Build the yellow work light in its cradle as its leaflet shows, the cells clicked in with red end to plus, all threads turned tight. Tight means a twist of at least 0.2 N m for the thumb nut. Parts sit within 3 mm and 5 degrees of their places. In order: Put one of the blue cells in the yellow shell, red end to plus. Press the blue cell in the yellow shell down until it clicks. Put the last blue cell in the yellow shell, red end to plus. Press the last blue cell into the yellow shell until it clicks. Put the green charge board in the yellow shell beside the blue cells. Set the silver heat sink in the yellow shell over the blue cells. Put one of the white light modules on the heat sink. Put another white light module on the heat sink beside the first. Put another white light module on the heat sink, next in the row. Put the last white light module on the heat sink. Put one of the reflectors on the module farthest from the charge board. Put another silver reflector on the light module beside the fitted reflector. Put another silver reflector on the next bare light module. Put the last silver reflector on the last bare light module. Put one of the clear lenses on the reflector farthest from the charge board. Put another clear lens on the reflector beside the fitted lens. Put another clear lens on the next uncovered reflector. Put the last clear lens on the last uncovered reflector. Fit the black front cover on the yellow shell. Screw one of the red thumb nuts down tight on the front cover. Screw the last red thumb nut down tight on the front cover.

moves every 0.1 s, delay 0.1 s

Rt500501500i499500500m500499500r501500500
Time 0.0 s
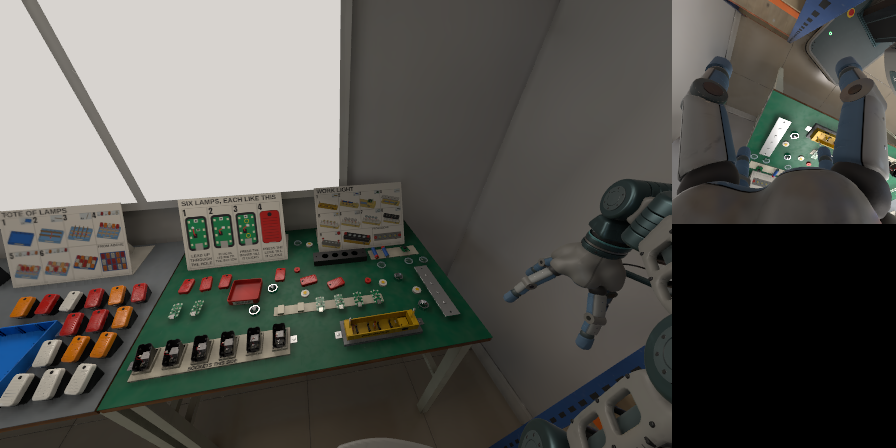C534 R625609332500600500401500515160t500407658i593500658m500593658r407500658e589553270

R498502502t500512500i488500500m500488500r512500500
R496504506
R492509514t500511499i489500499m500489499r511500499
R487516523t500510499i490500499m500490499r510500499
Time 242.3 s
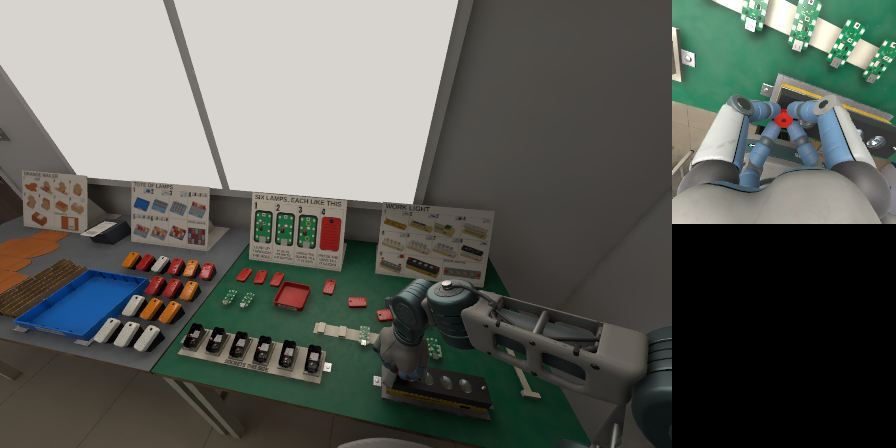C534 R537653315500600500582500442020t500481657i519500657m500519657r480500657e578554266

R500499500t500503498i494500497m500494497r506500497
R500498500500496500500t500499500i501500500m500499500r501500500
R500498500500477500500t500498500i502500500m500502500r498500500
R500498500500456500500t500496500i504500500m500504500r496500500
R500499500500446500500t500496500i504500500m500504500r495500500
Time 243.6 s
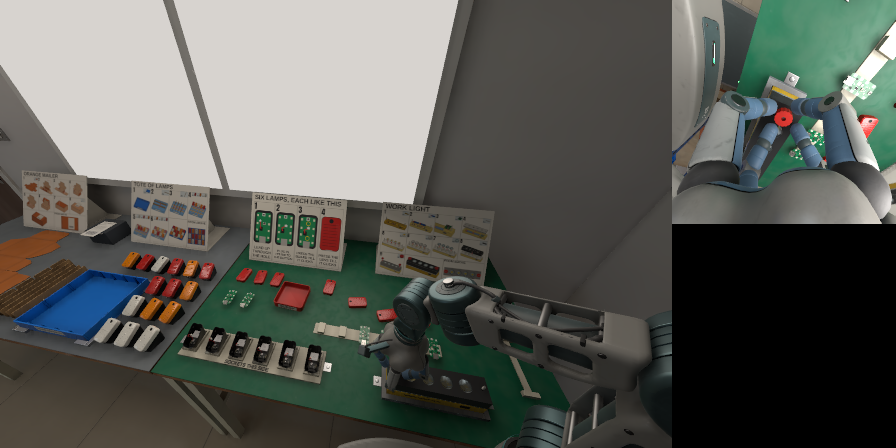C534 R537653315500600500539500592033t500474657i526500657m500526657r474500658e581553269

R500500500500444500500
R500500500500444500500
R500500500500444500500
R500500500500443500500
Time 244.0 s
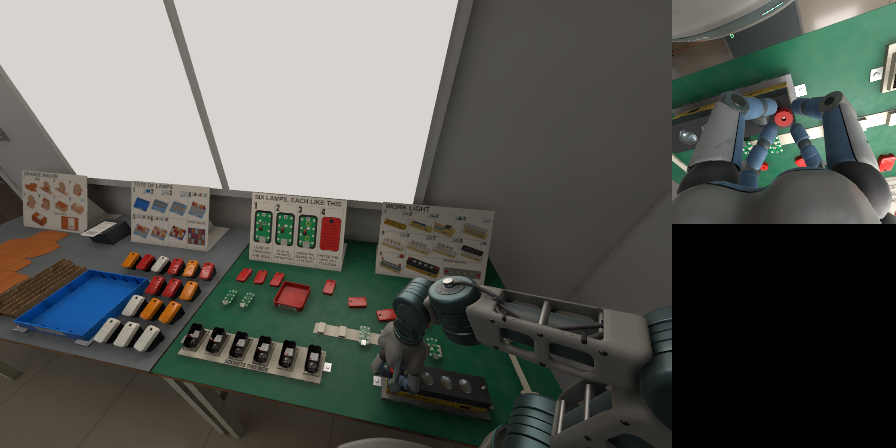C534 R537653314500600500459500591033t500474657i526500657m500526658r474500658e582553270

R500500500500443499500
R500500500500444499500
R500500500500444500500
R500500500500444500500
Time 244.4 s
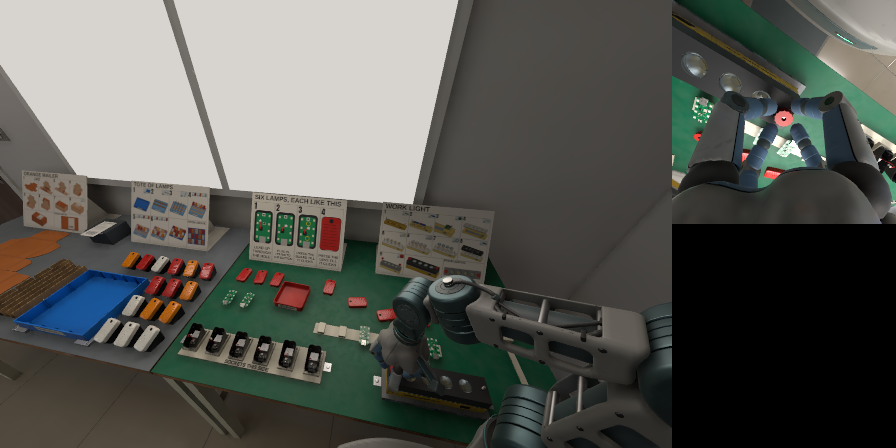C534 R537653314500600500405500530033t500474657i526500657m500526658r474500658e583553271

R500500500501444500500
R500500500501444500500e498499497
R500500500500444500500
R500500499500443500500
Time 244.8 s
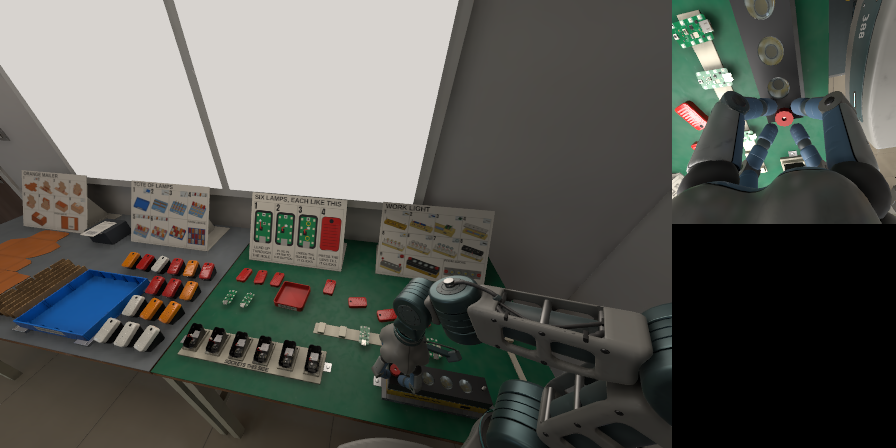C534 R537653314500600500413500450033t500474657i526500657m500526658r474500658e583553271

R500500501500443500500
R500500500501444500500
R500500499501444500500e499500498
R500500500500444500500
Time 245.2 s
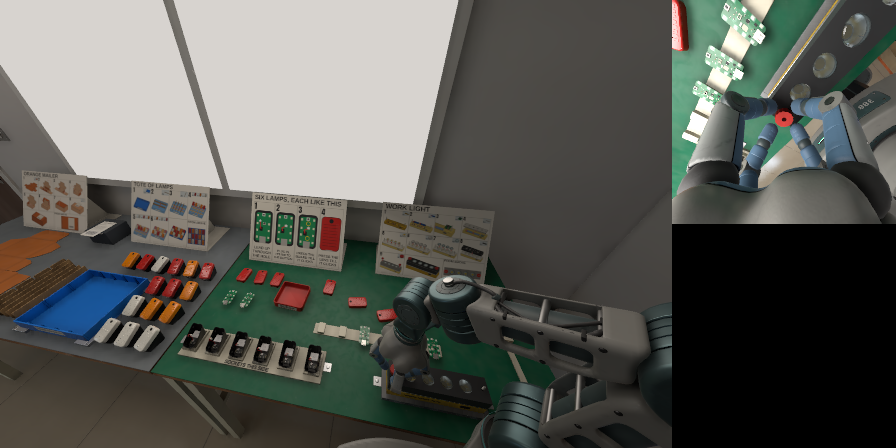C534 R537653315500600500479500402033t500474657i526500657m500526658r474500658e583553271

R500500500500448500500
R500500501500467500500
R500500500500487500500
hold
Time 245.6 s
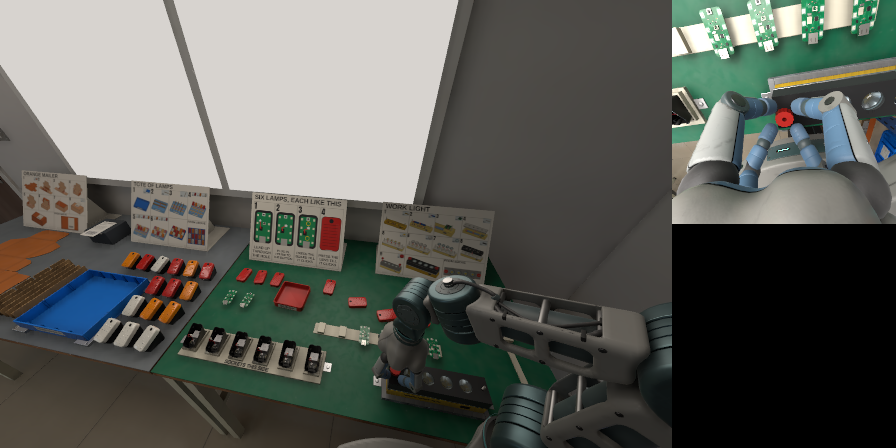C534 R537653314500600500546500411033t500474657i526500657m500526658r474500658e583553271

hold
Rt500504500i495500500m500495500r505500500
R500501500
Rt500504500i495500500m500495500r505500500
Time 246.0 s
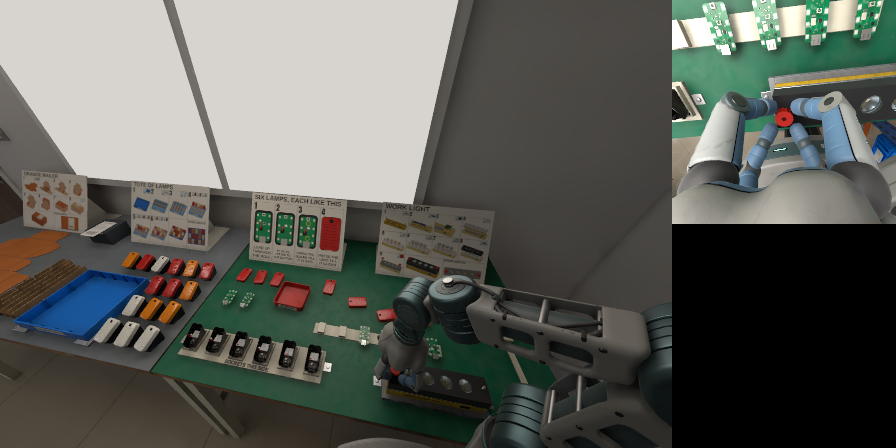C534 R537653314500600500548500413030t500476657i524500658m500524658r476500658e583553271

R500501500500504500500t500504500i495500500m500495500r505500500
R500500500500523500500t500504500i495500500m500495500r505500500
R500500500500544500500t500504501i499500500m500499500r501500500
R500501500500555500500t500501499i496500498m500496498r504500498
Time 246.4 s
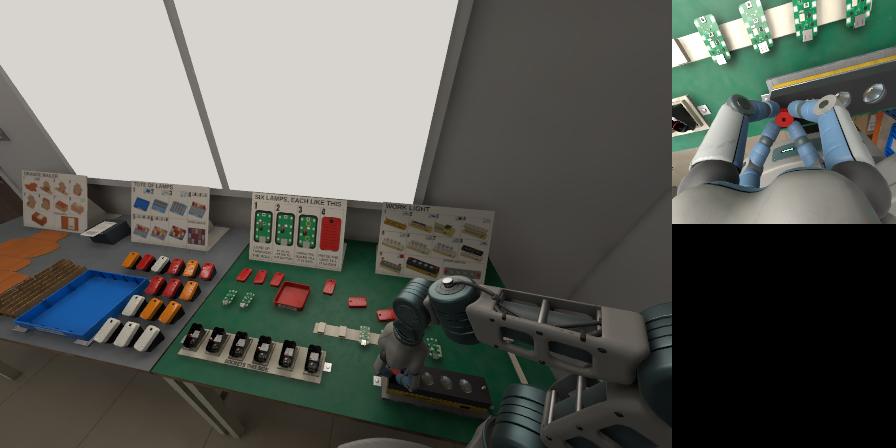C534 R537653315500600500527500404022t500480658i521500658m500521658r480500658e583553271

R500501500500557500500t500504497i491500495m500491495r509500495
R500501500500556500500t500507495i486500493m500486493r514500493
R500500500500556500500i487500494m500487494r513500494
R500500500500557500500m500488494r512500494e496500497
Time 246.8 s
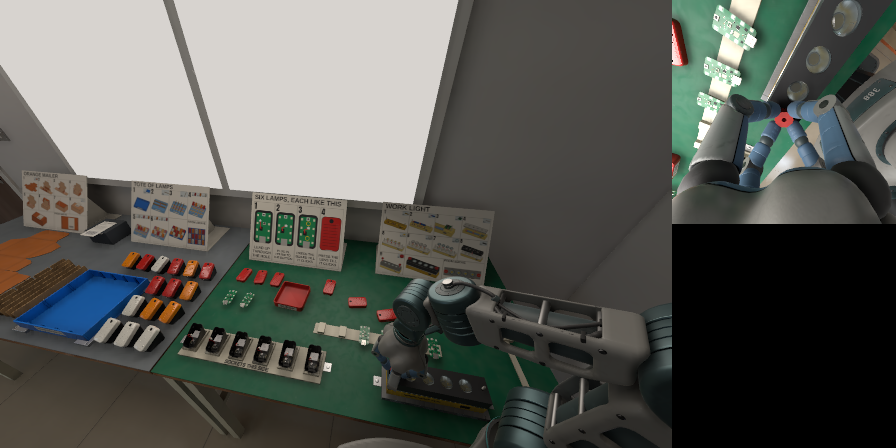C534 R537653314500600500448500415020t500480656i520500657m500519657r481500657e583553271

R500500500499557500500
R500499500500556500500
R500500500500556500500
R500500500500557500500
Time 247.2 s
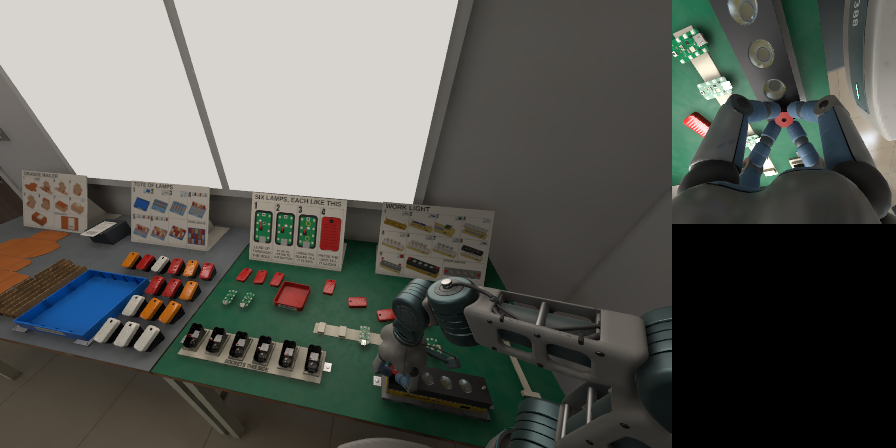C534 R537653314500600500402500482020t500480656i520500657m500519657r481500657e581552270

R500500500500557500500
R500500500500556500500
R500500500500556501500e496501495
R500500500500556501500
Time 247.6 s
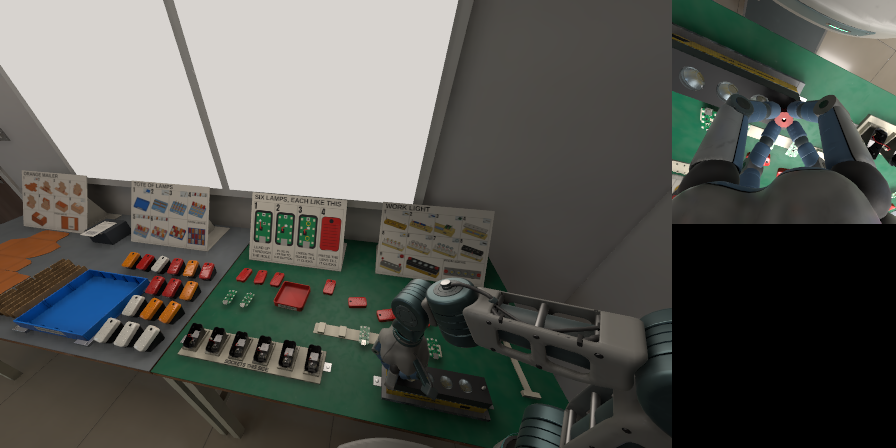C534 R537653314501600500420500561020t500480656i520500657m500519657r481500657e581553269

R500499500500557500500
R500500500499557500500
R500500500500557501500
R500499500500556501500
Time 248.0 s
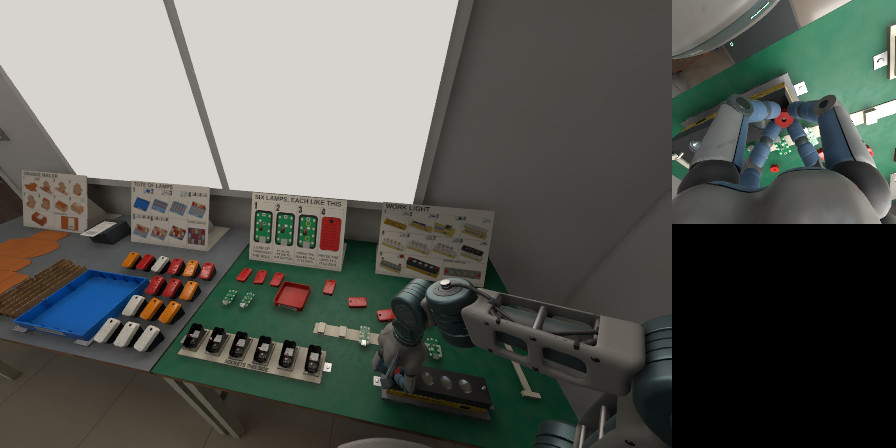C534 R537653314500600500492500600020t500480656i520500657m500519657r481500657e579553268

R500500500500556500500e501500500
R500500500500556500500
R500500500500556500500
R500499500500557500500e501499501
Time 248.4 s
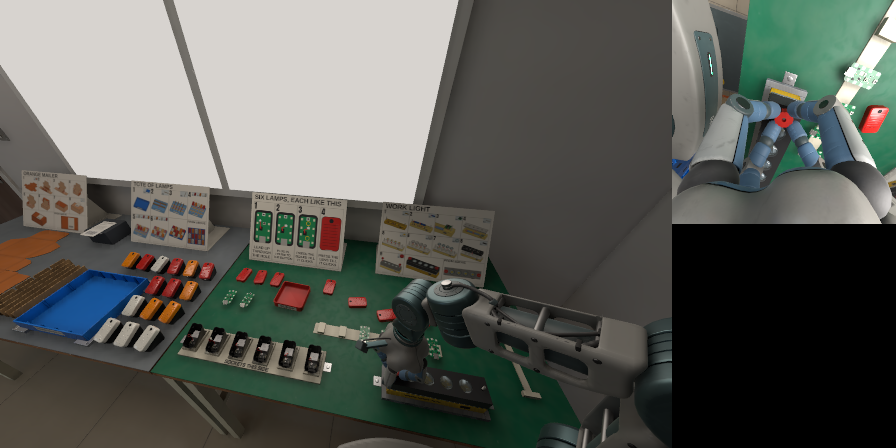C534 R537653314500600500568500573020t500480656i520500657m500519657r481500657e579553267

R500500500500557500500
R500500501500557500500
R500499500500556500500
R500500500500556500500
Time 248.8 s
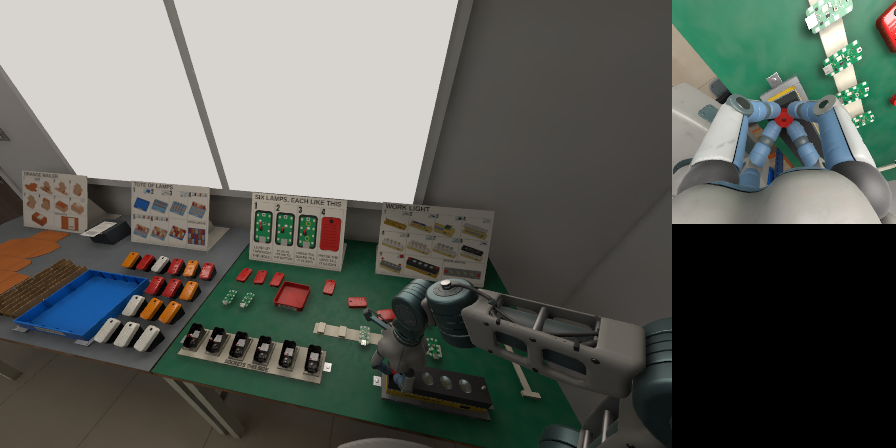C534 R537653315500600500600500499020t500480656i520500657m500519657r481500657e579553268

R500500500500553500500
R500499500501534500500
hold
R500500500500502500500
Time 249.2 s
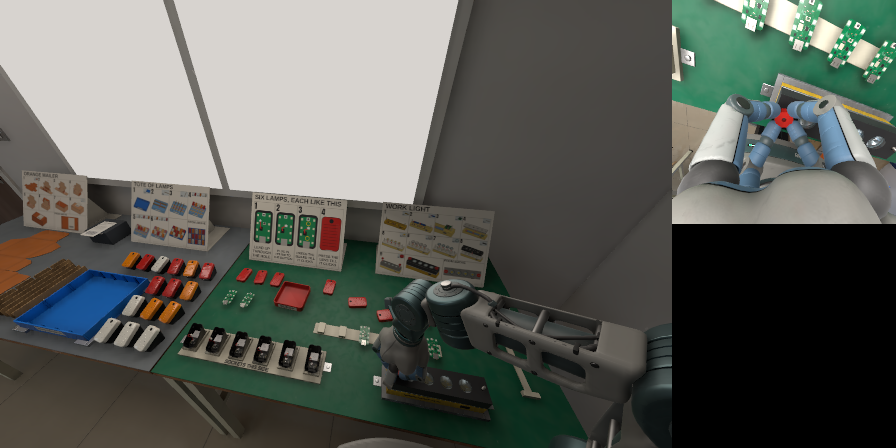C534 R537653314500600500581500442020t500480656i520500657m500519657r481500657e578554266

hold
hold
R500498500t500503499i494500497m500494498r506500497
R500497501500496500500t500501500i501500500m500499500r501500500
R500497501500476500500t500498500i502500500m500502500r498500500
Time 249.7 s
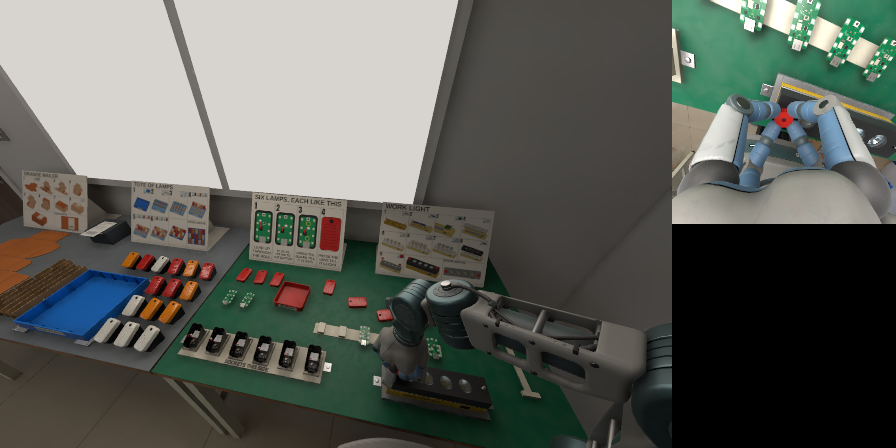C534 R537653314500600500581500441020t500480656i520500657m500519657r481500657e578554266

R500498500500456500500t500496500i504500500m500504500r496500500
R500499500500446500500t500496499m500504499r496500499
R500500500500444500500i503500500
R500500500500443500500t500499500i503500500m500503500r497500500
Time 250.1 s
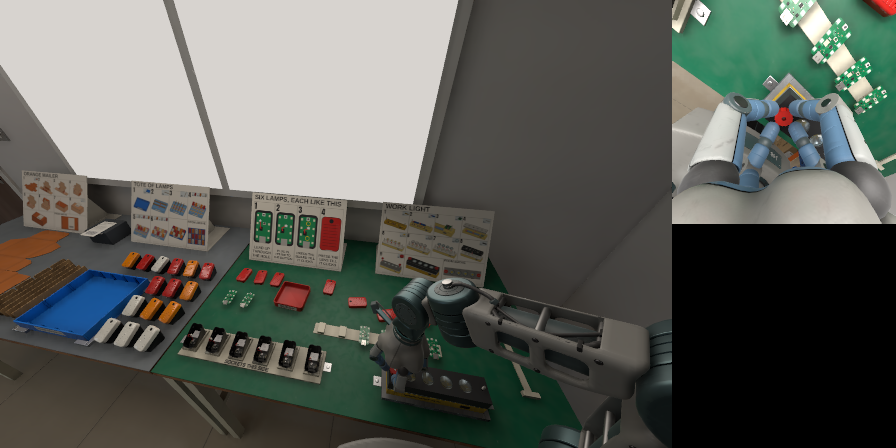C534 R537653315500600500600500491028t500477656i523500657m500523657r477500657e579553267

R500501500500443500500t500499501
R500500500500444500500t500498501
R500500500500444500500
R500500500500444500500
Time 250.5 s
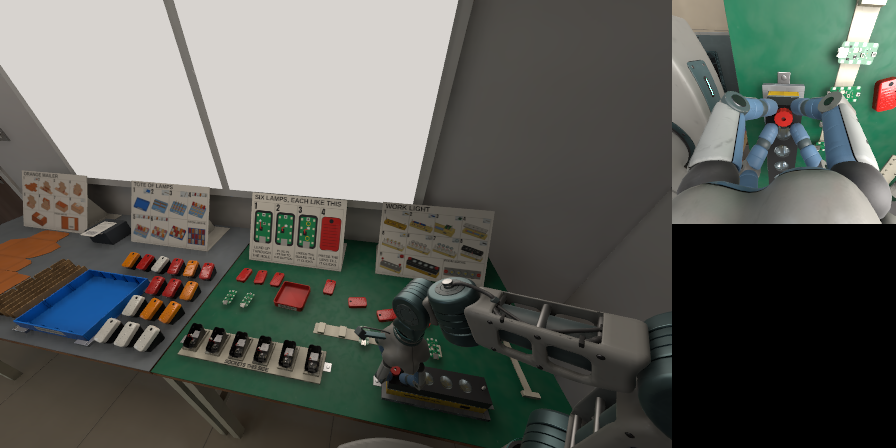C534 R537653315500600500573500568032t500475657i526500658m500526657r474500657e581553269

R500500500500444499500
R500500500500444499500e499500500
R500500500500444500500
R500500499500443500500
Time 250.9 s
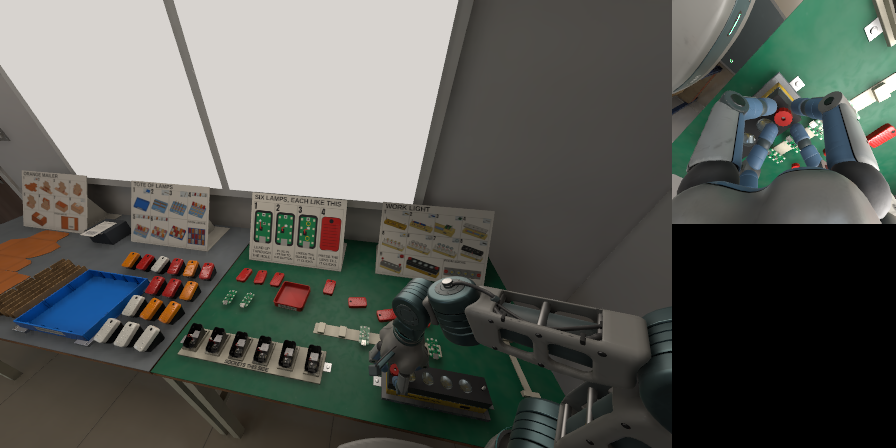C534 R537653315500600500499500600033t500474657i526500658m500526657r474500657e581552269

R500500500500443500500
R500500501500444499500
R500500500500444499500
R500500500500444500500
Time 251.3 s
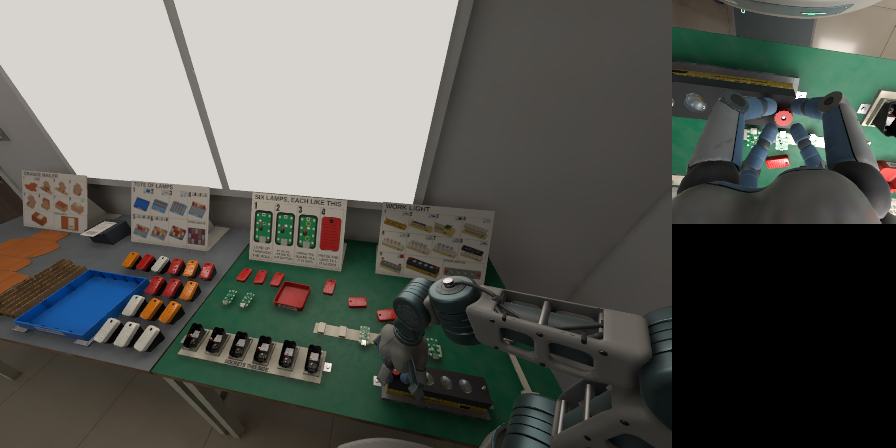C534 R537653315500600500425500567033t500474657i526500658m500526657r474500657e582552270

R500500500500444500500
R500500500500444500500
R500500500500443500500
R500500500500443500500
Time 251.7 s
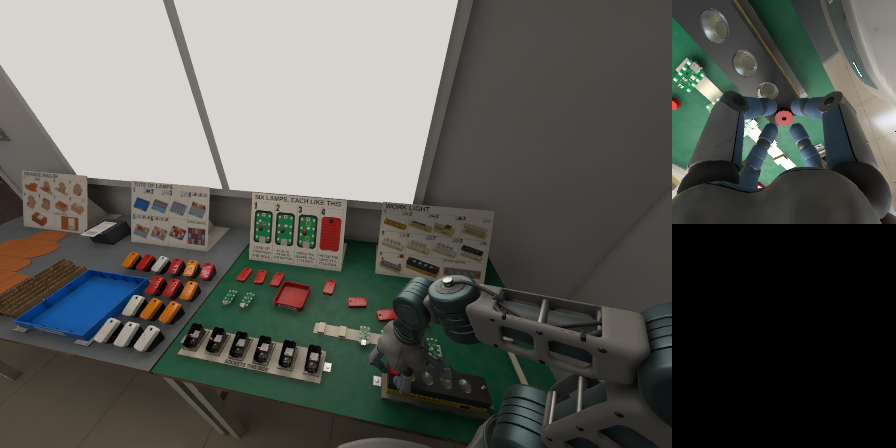C534 R537653315500600500401500490033t500474657i526500658m500526657r474500657e583553271

R500500500501444500500e498499498
R500500500501444500500
R500500499501444500500
R500500501500444500500
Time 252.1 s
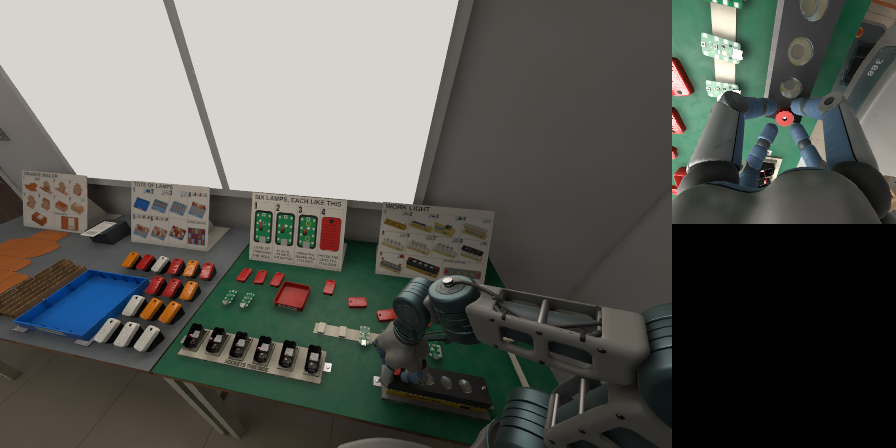C534 R537653315500600500441500419033t500474657i526500658m500526657r474500657e582553271

R500500500500444499500
R500499499500443500500
R500500500500447500500
R500500500500467500500
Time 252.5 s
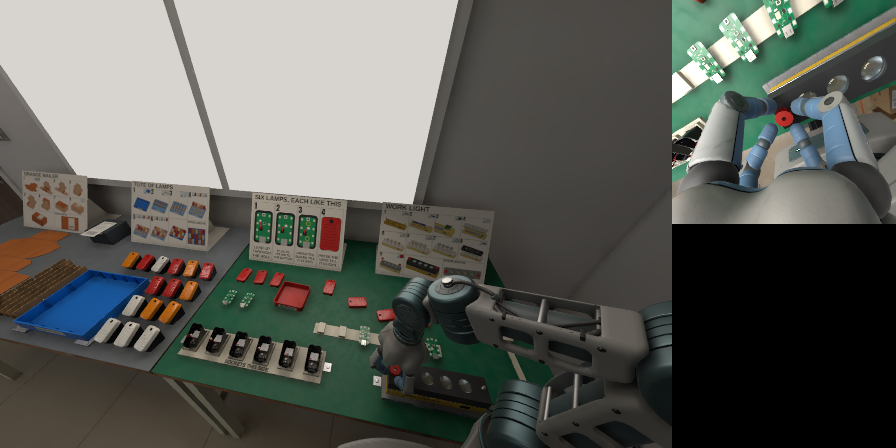C534 R537653315500600500520500402033t500474657i526500658m500526657r474500657e583553272

R500500500501488500500
hold
hold
R500501500t500504500i495500500m500495500r505500500
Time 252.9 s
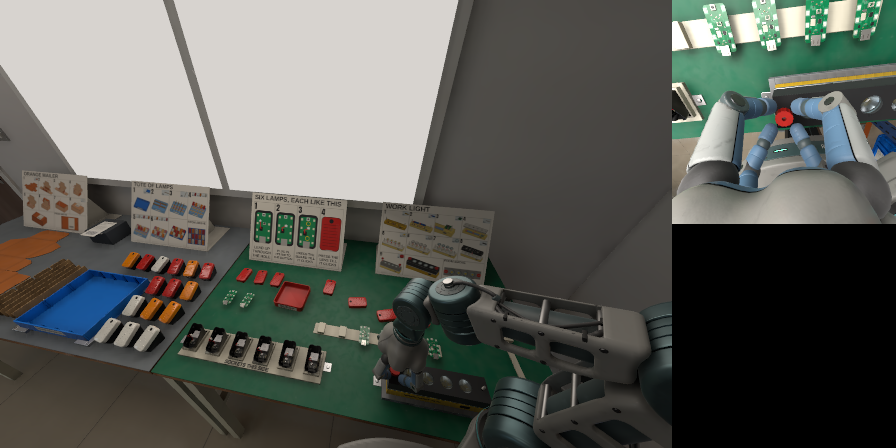C534 R537653315500600500548500412033t500474657i526500658m500526657r474500657e583553272

R500502500
Rt500504500i495500500m500495500
R500501500500504500500t500504500i495500500m500495500r505500500
R500500500500523500500t500504500i495500500m500495500r505500500e496499498
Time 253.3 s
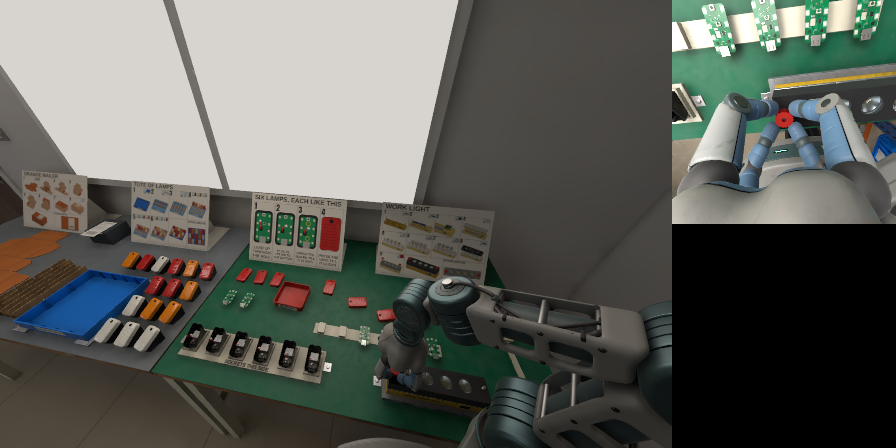C534 R537653315500600500548500412026t500477657i522500658m500522657r478500657e583553272

R500500500500544500500t500504500i499500500m500500499r500500499
R500500500500554500500t500500499i497500499m500497499r502500499
R500501501499556500500t500503498i493500496m500493496r508500496
R500500500500557500500t500506497i488500494m500487495r513500495
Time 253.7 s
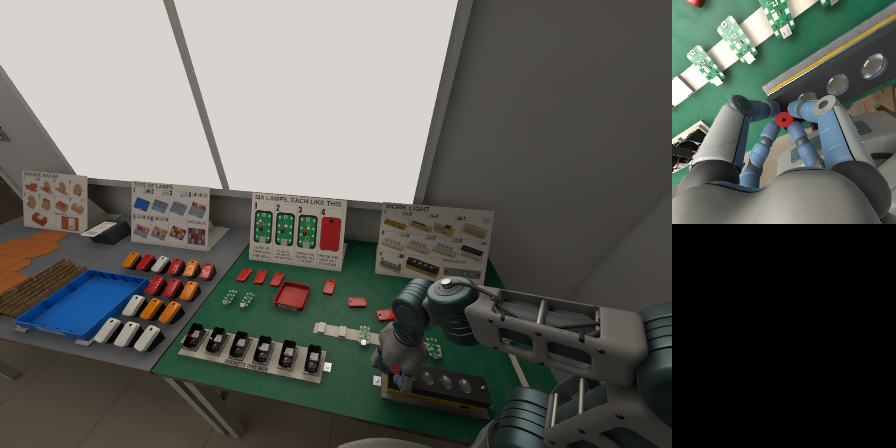C534 R537653315500600500496500400023t500480658i520500658m500521658r479500658e582553271

R500500500500557500500t500507497i486500494m500486494r514500494
R500500500500556500500i487500494
R500500500500556500500
R500500500500557500500
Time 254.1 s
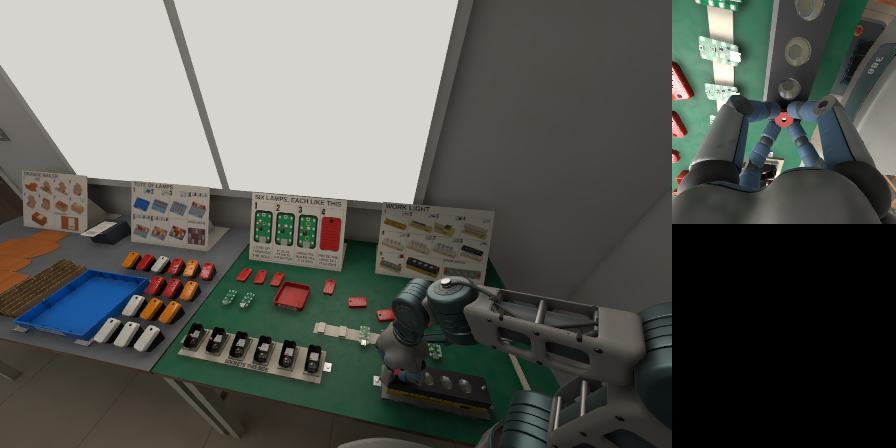C534 R537653314500600500424500436020t500481657i519500658m500520657r480500657e582553271

R500500500500557500500e496501495
R500500501500556500500
R500500500500556500500
R500500501500556501500
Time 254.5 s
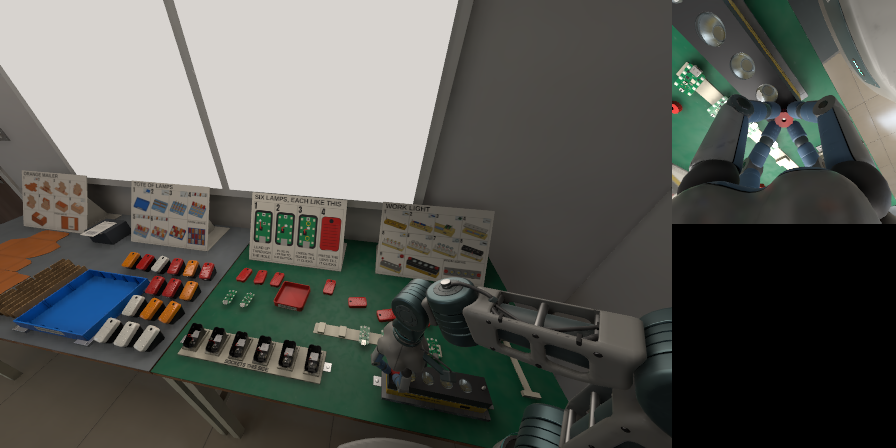C534 R537653315500600500401500513020t500481657i519500658m500520658r480500657e580553270

R500500500500557501500
R500500500500557500500
R500500501500556500500
R500500501500556500500
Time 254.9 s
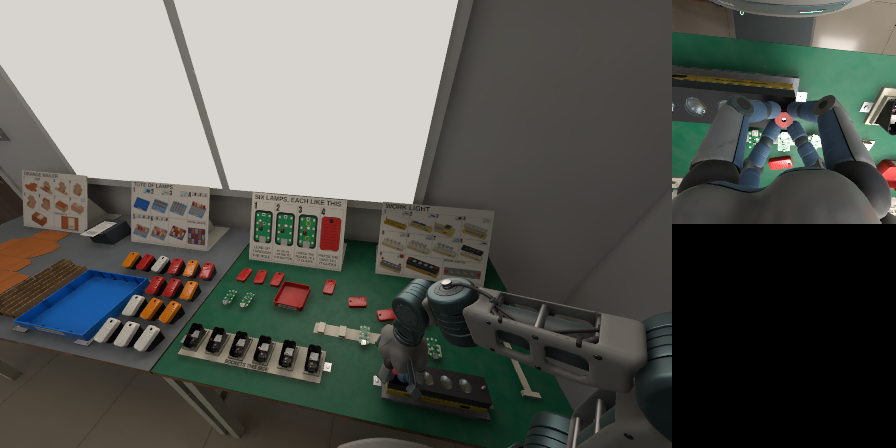C534 R537653314500600500443500582020t500481657i519500658m500520657r480500657e580553269

R500500500500557500500
R500500500500557500500
R500500500500556500500
R500500500500556501500
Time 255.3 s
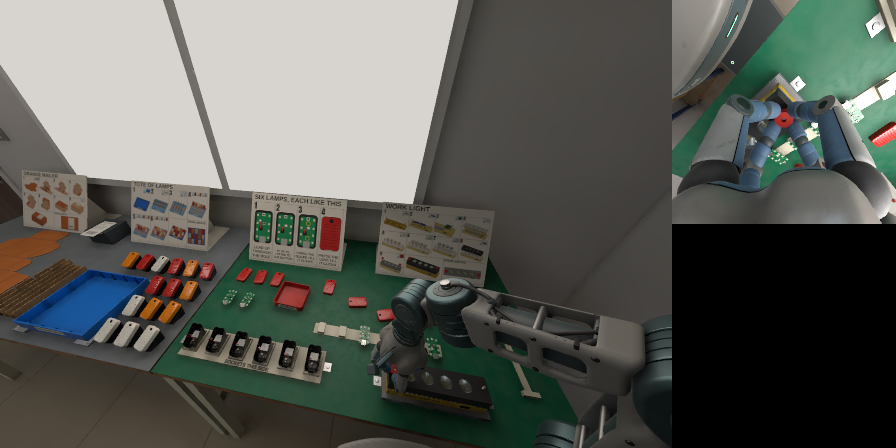C534 R537653314501600500523500597020t500481657i519500658m500519657r480500657e579553268

R500500500500557501500
R500500500500557500500e502499502
R500500500500556500500
R500500501500556500500
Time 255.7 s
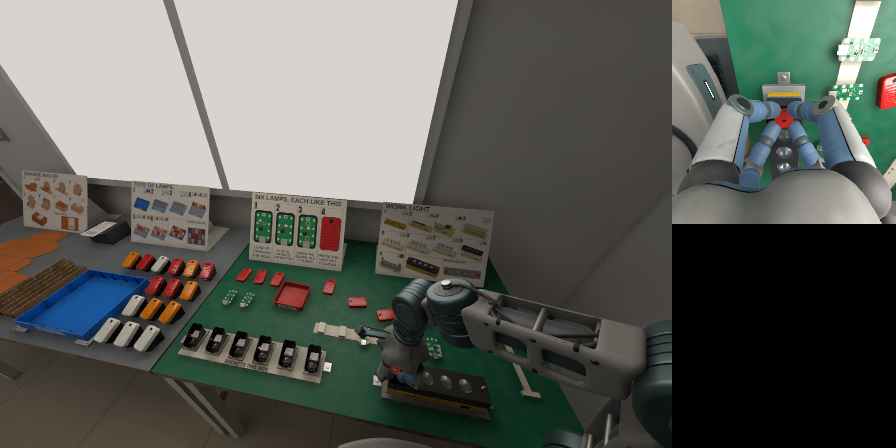C534 R537653315500600500588500548020t500481657i519500658m500520658r480500657e579553268

R500500500500557500500
R500500500500557500500
R500500500500552500500
R500500500500533500500
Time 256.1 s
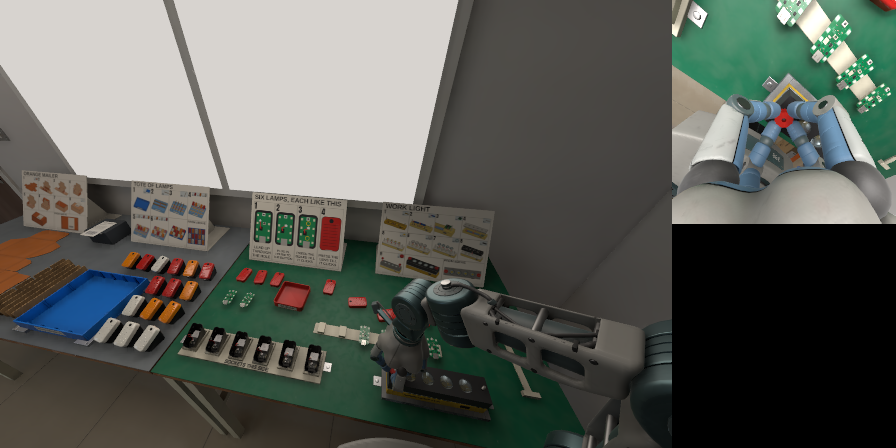C534 R537653314500600500595500467020t500481657i519500657m500520658r480500657e578553267

R500500500500513500500
hold
hold
R500498500t500505498i490500496m500490496r510500496
